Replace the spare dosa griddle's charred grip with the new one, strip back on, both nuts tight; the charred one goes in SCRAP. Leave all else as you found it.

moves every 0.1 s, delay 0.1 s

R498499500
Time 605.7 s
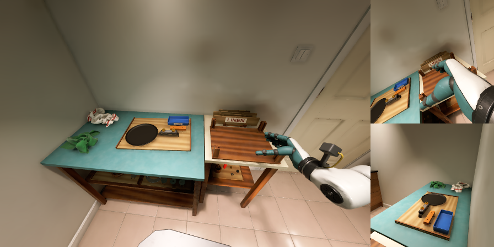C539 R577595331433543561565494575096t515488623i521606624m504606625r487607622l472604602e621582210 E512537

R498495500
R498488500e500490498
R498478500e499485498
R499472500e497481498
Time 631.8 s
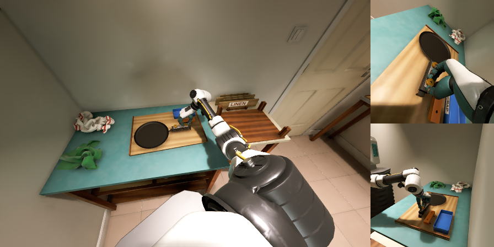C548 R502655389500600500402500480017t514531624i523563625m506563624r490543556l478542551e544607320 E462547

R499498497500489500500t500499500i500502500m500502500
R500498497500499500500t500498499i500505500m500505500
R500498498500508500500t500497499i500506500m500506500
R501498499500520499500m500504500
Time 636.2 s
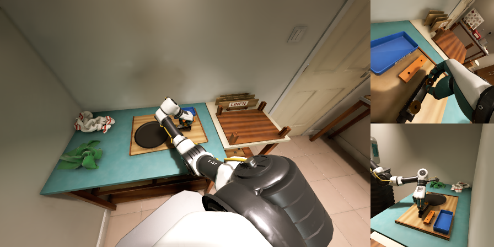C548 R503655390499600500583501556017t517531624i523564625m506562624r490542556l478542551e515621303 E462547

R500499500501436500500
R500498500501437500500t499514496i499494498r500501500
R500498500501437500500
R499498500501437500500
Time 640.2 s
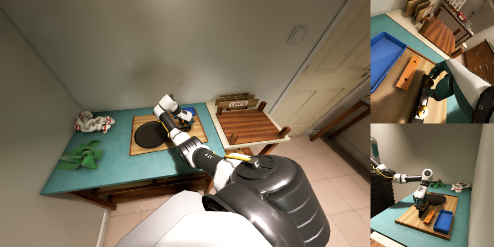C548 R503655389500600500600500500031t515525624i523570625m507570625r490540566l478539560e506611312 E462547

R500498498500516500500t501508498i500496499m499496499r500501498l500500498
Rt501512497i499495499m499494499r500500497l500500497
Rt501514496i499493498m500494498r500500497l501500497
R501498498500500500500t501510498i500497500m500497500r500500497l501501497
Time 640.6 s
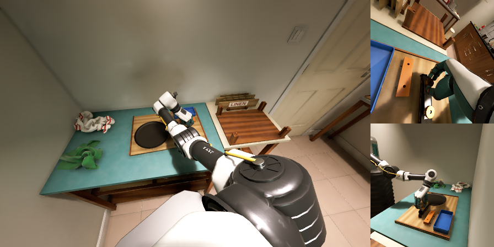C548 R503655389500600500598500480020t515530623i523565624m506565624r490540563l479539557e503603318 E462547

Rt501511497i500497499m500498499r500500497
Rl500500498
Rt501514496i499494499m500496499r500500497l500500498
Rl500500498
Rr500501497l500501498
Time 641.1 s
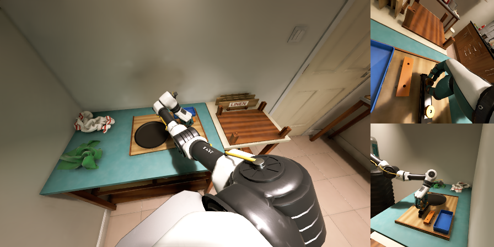C548 R503655389500600500598500479018t515530623i523564624m506563623r490540559l479540554e503603318 E462547

Rt502515496l500501498
R502498499500498500500
R502498499500487500500r500501499l500501499
R502498499500474500500
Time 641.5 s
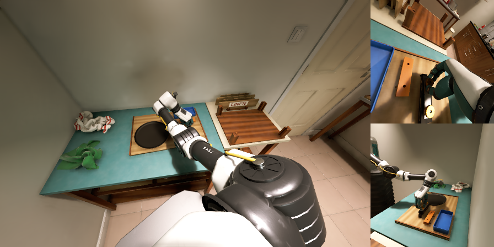C548 R503655389500600500598500480018t515530624i523564625m506563624r490541557l478541552e503603318 E462547

R501499499501457500500
R501499499501445500500r499501499
R501498499501439500500t501514496
R501498499501437499500
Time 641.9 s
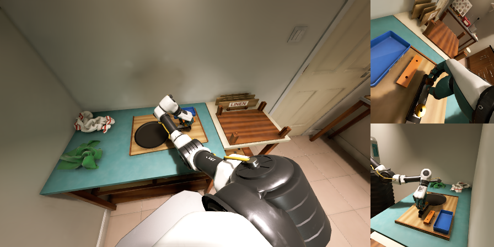C548 R503655389499600500596501527017t516531624i523564625m506563624r490542556l478541551e509615308 E462547

R501498500501436499500t500514496
R500498500501436499500
R500498499501436500500
R500498499501436500500
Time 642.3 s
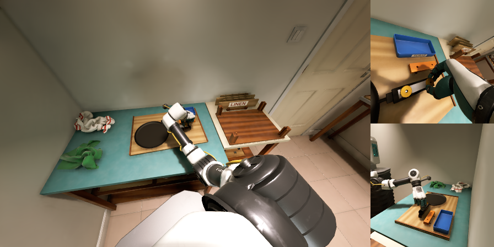C548 R503655390500600499547501588017t516531624i523564625m506563624r490543556l478541551e525626298 E462547

R499498499501438500500
R499498499501439500500
R498498499501440501500
R498498498500442501500
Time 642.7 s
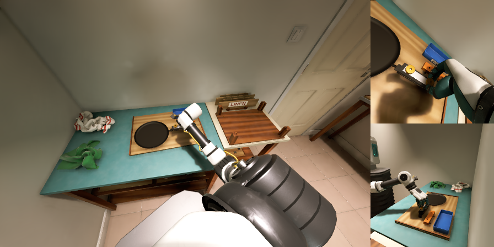C548 R502655390501600500460501591017t516532624i523564625m506563624r490543556l478541551e552622300 E462547

R498499498500444501500
R498499498500446501500
R498498498500448501500
R498498498500447501500
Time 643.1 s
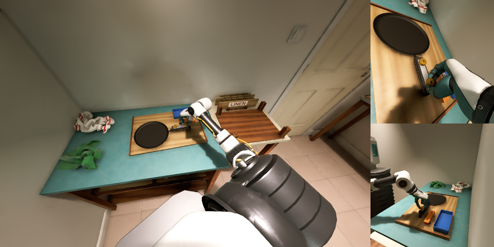C548 R502655389501600500413501550017t515532624i523564625m506564624r490543556l478541551e557614307 E462547

R498499498500447501500
R498498497500452501500
R498498497500460500500t500510497
R498499496500473500500t500504499i500498500m500499500
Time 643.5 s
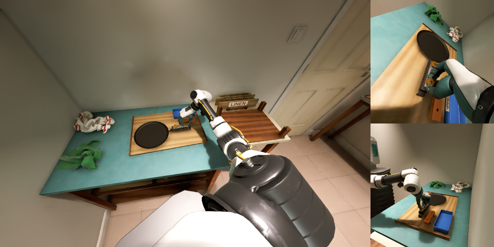C548 R502654389500600500402500478017t515532624i523564625m506564624r490543556l478541551e542605321 E462547

R498498497500486500500t500499500i500501500m500501500
R499498497500497500500t500498500i500504500m500504500
R499498497500505499500t500498500i500506500m500505500
R500498498500516499500i500504500m500503500
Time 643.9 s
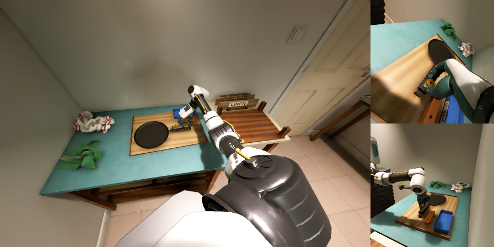C548 R502654389499600500408499461022t515528624i523565625m506565624r490543556l478541551e539603324 E462547

R500498499500527499500i500501500
R501498499500538500500t501500499
R501497498500547500500
R500497498501552500500t500499500r500500501
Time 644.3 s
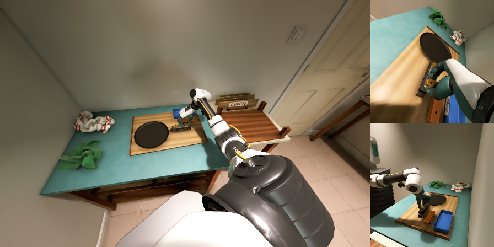C548 R502654389500600500400500491026t515527624i523568625m506568624r490543556l478541551e548608318 E462547

R499497498501552501500t500498501i500501501m500501501r500498503l500499504
R499498499501552501500t500497501m500502501r500498506l500499503
R499499499500552501500i501502500r500499504l501498506
R499499499500554500500l501499504
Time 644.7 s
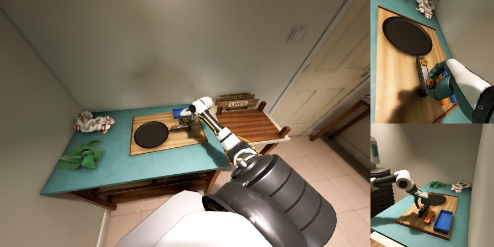C548 R502654389500600500422500562030t515525624i523569626m506569625r490541560l478540554e558617304 E462547

R499499499500557500500m500501500r500500502l500500503
R500499499500560500500l500500502
R500499500500562500500r500500502
R500499500499563499500r500500502
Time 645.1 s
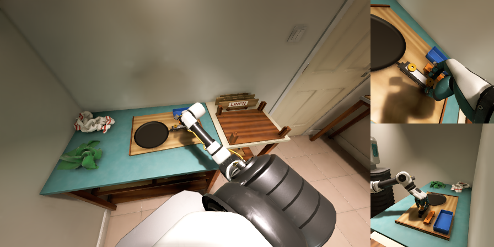C548 R502654389499600500475499597031t515524624i524570625m506570625r490541563l478540558e547625297 E462547

R499499499499563499500r500500502l501500501
R499499499499563499500r500500502
R499499499499563499500
R499499499499563499500
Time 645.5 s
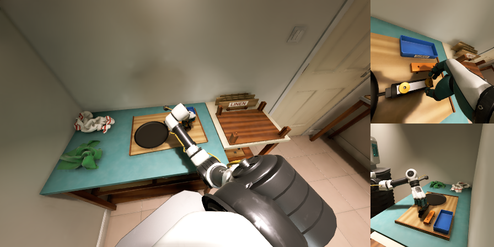C548 R503654389499600501562500578032t515524624i524570625m506570625r490541565l479539559e520624300 E462547

R499499498499563499500
R500499498499561499500t500503500i500497500m500497500
R500498498499553499500t500504499i500499500m500499500
R500498498499542500500t500502500i500498500m500498500
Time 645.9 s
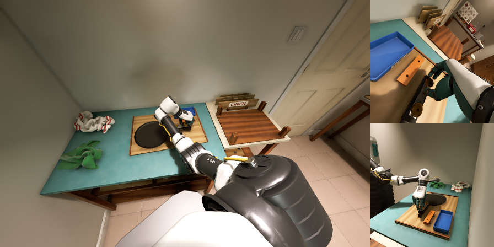C548 R503655389499600501598500519031t515524624i524570625m506570625r490541565l479539559e508614309 E462547

R500497498499526500500t500504499m500499500
Rt501510498i499495499m500496499r500500498l500500498
R500498498500502500500t501516496i499493499m500493498r500500497l501500497
Rt501513497i499495499m500495498
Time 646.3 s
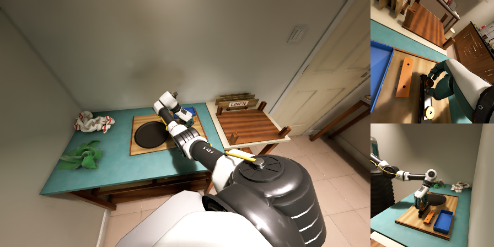C548 R503654389500600500598500479024t515528624i524567625m506567625r490541565l479539559e503603318 E462547

Rt501512497r500500497l501501497
Rt501512496i499496499m500498499r500500497
Rt501515496i499494499m500495499l500500498
Rr500501497l500500498
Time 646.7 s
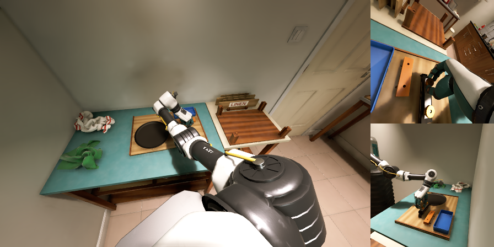C548 R503655389500600500598500479018t515531623i523564624m506563623r490541561l479540555e503603318 E462547

Rl500500498
R502498498r500501497l500501498
Rl500501498
Ri500495498r500501498l500501498
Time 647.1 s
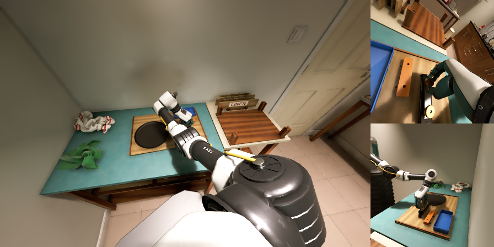C548 R503654389500600500598500479018t515530624i523563625m506562624r490541557l478541552e503603318 E462547

R502498498500494500500
R502498499500482500500
R501498499500467500500
R501498499501452500500
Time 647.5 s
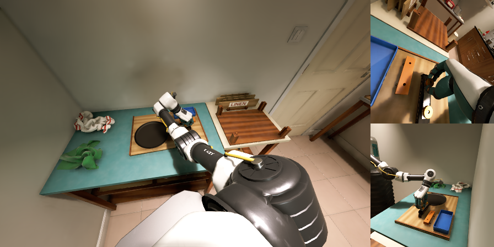C548 R503654389499600500600501493017t515530624i523563624m506562624r490542556l478541551e504606316 E462547

R501498499501442500500
R501498499501438499500
R501498500501437499500
R500498500501437499500
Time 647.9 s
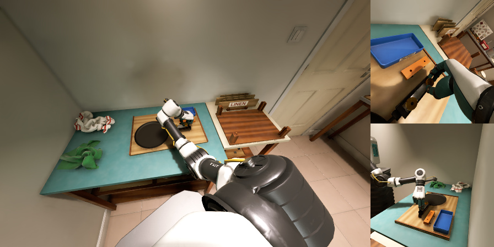C548 R503655389499600499579501561017t516531624i524563624m506562624r490542556l478541551e514620304 E462547

R500498500501436500500
R500498499501436500500
R499498499501437500500
R499498499501438500500
